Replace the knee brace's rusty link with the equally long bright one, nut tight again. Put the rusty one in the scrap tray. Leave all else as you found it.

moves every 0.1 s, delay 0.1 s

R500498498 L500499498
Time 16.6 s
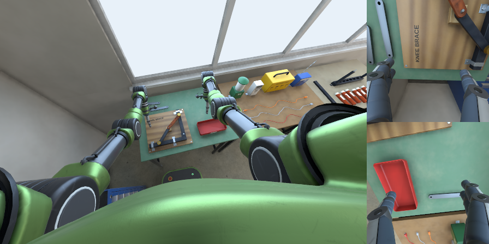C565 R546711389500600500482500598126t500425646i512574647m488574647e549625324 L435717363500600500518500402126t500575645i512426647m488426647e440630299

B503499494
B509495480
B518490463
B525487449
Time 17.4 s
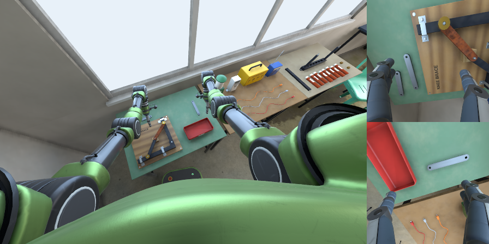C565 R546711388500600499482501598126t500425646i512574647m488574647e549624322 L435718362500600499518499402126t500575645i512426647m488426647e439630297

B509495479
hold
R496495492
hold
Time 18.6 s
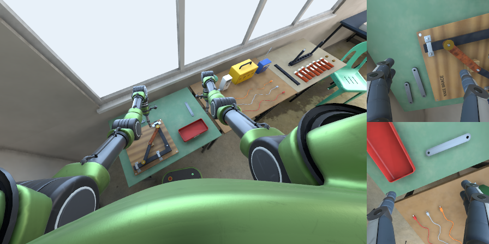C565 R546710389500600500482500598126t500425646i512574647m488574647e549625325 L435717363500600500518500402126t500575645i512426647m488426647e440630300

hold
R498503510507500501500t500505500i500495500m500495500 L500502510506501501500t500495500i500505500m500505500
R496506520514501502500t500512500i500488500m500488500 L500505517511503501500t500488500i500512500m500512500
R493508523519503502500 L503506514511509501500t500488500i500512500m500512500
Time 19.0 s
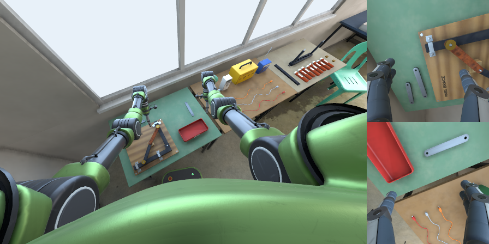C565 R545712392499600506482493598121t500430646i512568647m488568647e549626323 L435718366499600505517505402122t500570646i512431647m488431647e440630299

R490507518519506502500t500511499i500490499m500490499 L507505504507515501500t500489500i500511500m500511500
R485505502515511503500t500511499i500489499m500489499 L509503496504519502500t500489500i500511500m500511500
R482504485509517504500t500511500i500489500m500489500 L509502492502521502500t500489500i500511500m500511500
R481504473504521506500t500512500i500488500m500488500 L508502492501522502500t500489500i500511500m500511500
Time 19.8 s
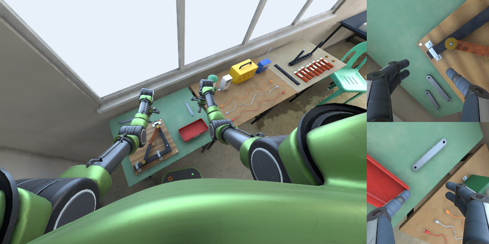C565 R535716385499596526523475594064t500459645i512540647m488540647e549644302 L440721366501599512469512406067t500543646i512458647m488458647e446637293

R485502470498523507500t500511498i500491499m500491499 L506501492500522501500t500497500i500503500m500503500
R485501470498522506500t500505500i500495500m500495500 L506501490499522502500t500488498i500510499m500510499
R486501470497522506500 L506500489499522502500t500498499i500502499m500502499
R486501468496522506500t500507500i500494500m500494500 L507500487498522502500t500487497i500510498m500510498
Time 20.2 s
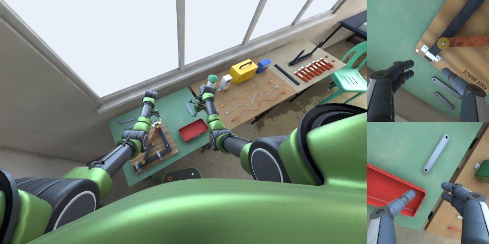C565 R529716375498597524549480585051t500466645i512534646m488534646e550650291 L443721363502599511445510417048t500533645i512467646m488467646e448641288

R487501466496522506500t500516496i500488498m500488498 L507500486497522501500t500502500i500499500m500499500
R487501463495522505500t500499500i500500501m500500501 L507500484496522501500t500502501i500499501m500499501
R488501459493522504500i500503501m500503501 L507500483496522501500
R488501454492522504500i500506501m500506501 L507501483496522501500
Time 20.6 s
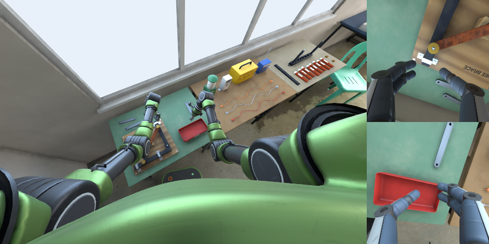C565 R525717363498598519571488569043t500470645i512530647m488530647e551654279 L445721358503600506425506434049t500533645i512467647m488467647e450644282

R488501449490521503500 L507502483497522501500
R489502445490521502500 L509502486498522500500
R489502443489521501500 L510503488499521500500
R488503444491521500500 L507502492500514500500
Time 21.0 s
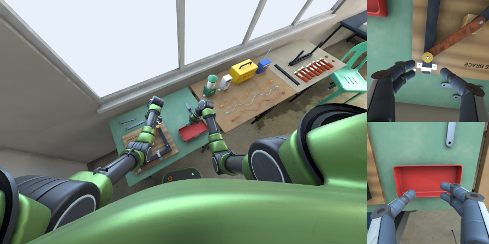C564 R521718345499600507587497549049t500466645i512533647m488533647e553657264 L448722353504600502410504456050t500534646i512467647m488467647e451648276

R487503448493522500500 L503501495500507500500
R486504454495522500500
R485505459497523500500
R484505462499523501500
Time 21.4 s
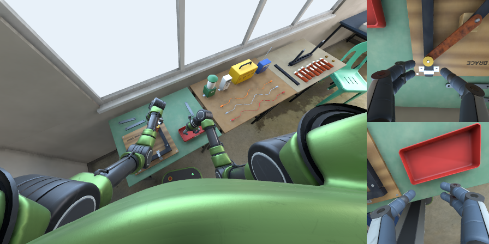C564 R516719328500600500597500524049t500466645i512533647m488533647e556657249 L449723352504600501408504462050t500534646i512467647m488467647e451649274

R483505462500523501500
R482505461500522501500
R482505461500521500500
R483504464500517500500
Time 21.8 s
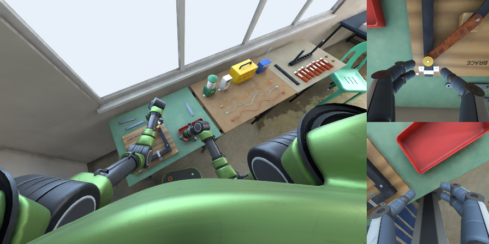C564 R510721315500600500600500497049t500466645i512533647m488533647e563656236 L449723353504600501408504462050t500534646i512467647m488467647e451648274

R486503470501513500500
R491502481501508501500
R496501490
hold
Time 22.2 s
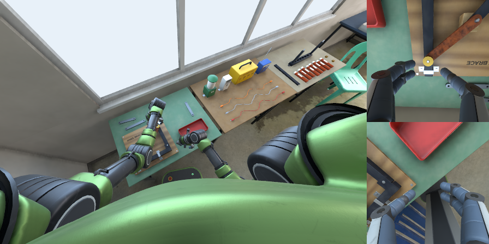C564 R506722307500600500599500485049t500466645i512533647m488533647e568654232 L449723353504600502408504462050t500534646i512467647m488467647e451648275

hold
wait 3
R500499498 L501499498
hold
hold
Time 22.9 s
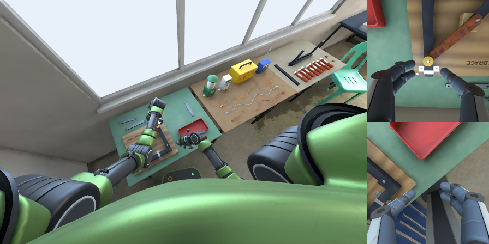C564 R506722307500600500599500485049t500466645i512533647m488533647e569654231 L449723353504600502408504462050t500534646i512467647m488467647e451649274

hold
L500508499500504500500t500496500i500505500m500505500
L500517500500508500500t500496499i500503499m500503499
L500525500500512500500t500487497i500510498m500510498
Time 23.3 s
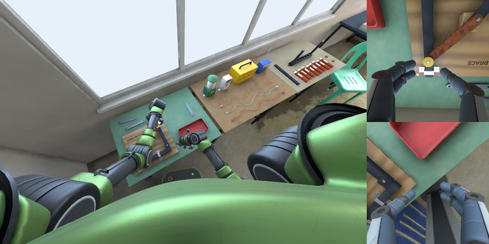C564 R506722307500600500599500485049t500466645i512533647m488533647e569654231 L449725352504600501406504466045t500532645i512470647m488470647e452648275

L500526500501512499500t500497499i500503499m500503499
L500523499t500490498i500509499m500509499
L500518499501504500500t500504502i500498501m500498501
L500510499
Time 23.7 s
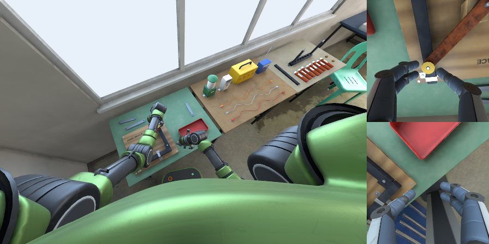C564 R506722307500600500599500485049t500466645i512533647m488533647e569654231 L449734353505600501403505476030t500523644i512476646m488476646e452648276

hold
hold
L500500499
hold
hold
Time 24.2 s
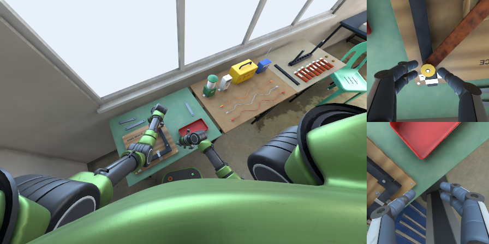C564 R506722307500600500599500485049t500466645i512533647m488533647e569654231 L449735353504600501403504476039t500529646i512472646m488472646e452648276

hold
hold
Lt500494500i500505500m500505500
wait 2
Lt500494500i500505500m500505500
Lt500494500i500505500m500505500
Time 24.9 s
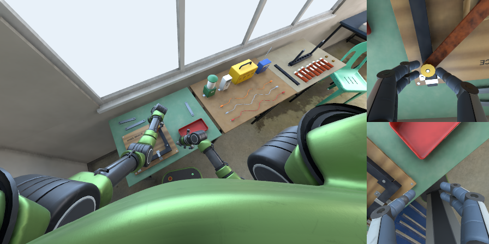C564 R506722307500600500599500485049t500466645i512533647m488533647e569654231 L449735353504600501403504476029t500523646i512477646m488477646e452648276

Lt500494500
Lt500500499i500505500m500505500
Lt500501499i500500501m500505500
R500500499 Li500499500m500505500
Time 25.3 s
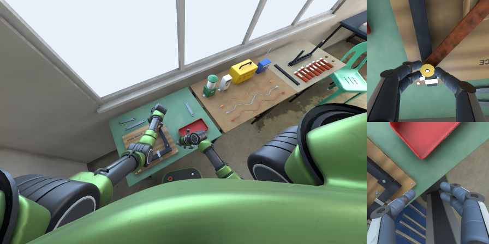C564 R506722307500600500599500485049t500466645i512533647m488533647e569654231 L449735353504600501403504476023t500522646i512481647m488482647e452648276

Lt500485495i500509497m500507497
Lt500473488i500519492m500515493
Lt500475490i500517494m500514494
L501499499500496500500i500516494m500515494
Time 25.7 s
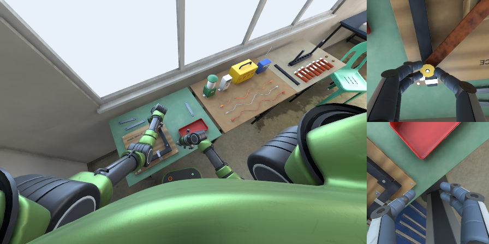C564 R506722307500600500599500485049t500466645i512533647m488533647e569654231 L449735353504600501403504476019t500519645i512482646m488484646e452648276

L501498499500490500500t500475488i500519492m500518492
L501498499500482500500t500473487i500520492m500519492
L501499500500475500500t500470484i500523490m500522490
L502499500500467500500t500468483i500525489m500524489
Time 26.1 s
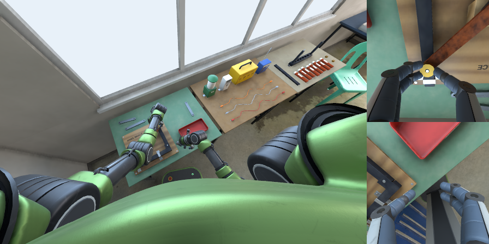C564 R506722307500600500599500485049t500466645i512533647m488533647e569654231 L449735353504600502409504459018t500518645i512483646m488484646e452646279

L502498500499461500500
L502498500500454499500
L502498500500448499500
L502498500500443500500
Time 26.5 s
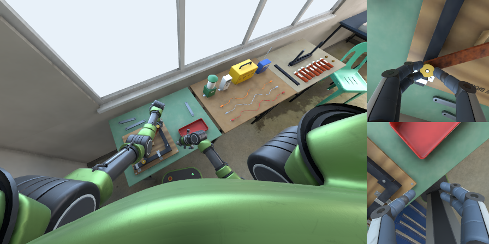C564 R506722307500600500599500485049t500466645i512533647m488533647e569654231 L449735353503600504441505419018t500518644i512483646m488484646e451642287

L502498500499438500500
L501498501499435500500
L501498501499433500500
L501498501500432500500
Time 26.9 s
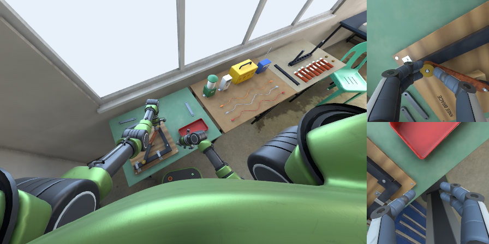C564 R506722307500600500599500485049t500466645i512533647m488533647e569654231 L449735353499600504512504401018t500518644i512483646m488484646e447639291

L501498501500432499500
L500498501500432499500
L500498501500432499500
L500498501500432500500
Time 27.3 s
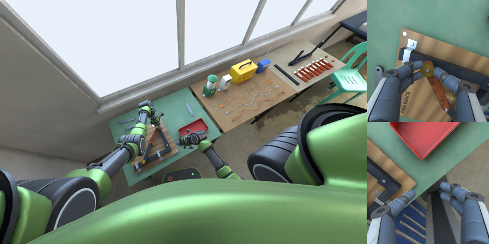C564 R506722307500600500599500485049t500466645i512533647m488533647e569654231 L450735353496600502580504440018t500518644i512483646m488484646e443644283

L500498501501433500500
L500498501501433500500
L499498500501432499500
L499498500501432499500
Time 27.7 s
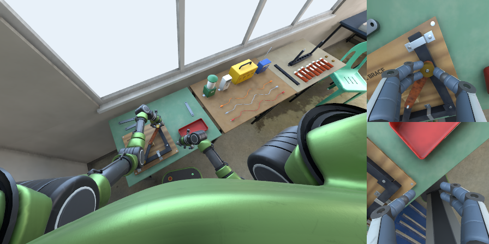C564 R506722307500600500599500485049t500466645i512533647m488533647e569654231 L450735353495600498598505516018t500518644i512483646m488484646e442651269

L499499500501432500500
L499499499501434500500
L499499499501437500500
L499498499501445500500
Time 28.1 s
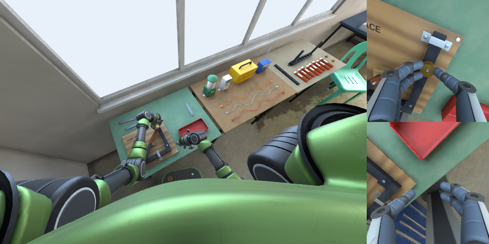C564 R506722307500600500599500485049t500466645i512533647m488533647e568654231 L449735353498600495557505582018t500518644i512483646m488484646e444655258

L500498499501464500500
hold
hold
hold
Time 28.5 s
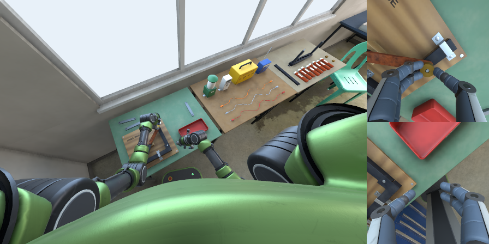C564 R506722307500600500599500485049t500466645i512533647m488533647e569654231 L450735353499600495529505596018t500518644i512483646m488484646e446655255

hold
Lt500478490i500517493m500516493
L500497498500502500500t500495499i500504499m500504499
L500497498501511500500t500501500i500499500m500499500
L500497498500523500500t500502500i500498500m500498500
